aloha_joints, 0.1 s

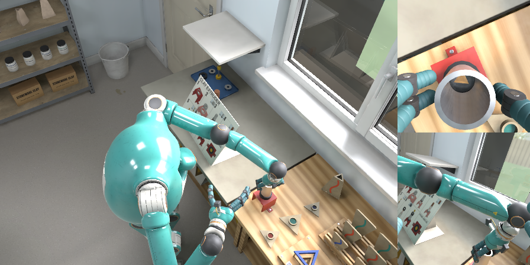R joints 14 51 44 133 126 -70 52, 306 -238 445, 37 93 -7, 89 -34 29, 126, tips 0 -75 146, 12 74 147, -12 74 147. L joints 100 -5 -58 25 -118 102 48, 538 -67 162, 2 26 -97, 100 1 3, 57, tips 0 38 145, 12 -36 147, -12 -36 146. Torso joints 479. Base. Camera 125 -933 1665, 6 63 -78, 100 -8 1
[1.748, -0.089, -1.013, 0.441, -2.060, 1.775, 0.841, 0.45, 0.000, 0.038, 0.145, 0.012, -0.036, 0.147, -0.012, -0.036, 0.146, 0.238, 0.897, 0.760, 2.322, 2.199, -1.225, 0.912, 1.00, 0.000, -0.075, 0.146, 0.012, 0.074, 0.147, -0.012, 0.074, 0.147, 0.479, 0.000, 0.000, 0.000]

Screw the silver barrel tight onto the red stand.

[1.665, 0.036, -0.934, 0.657, -2.020, 1.770, 1.152, 0.46, 0.000, 0.038, 0.145, 0.012, -0.036, 0.147, -0.012, -0.036, 0.146, 0.238, 0.897, 0.760, 2.322, 2.199, -1.225, 0.912, 1.00, 0.000, -0.075, 0.146, 0.012, 0.074, 0.147, -0.012, 0.074, 0.147, 0.479, 0.000, 0.000, 0.000]
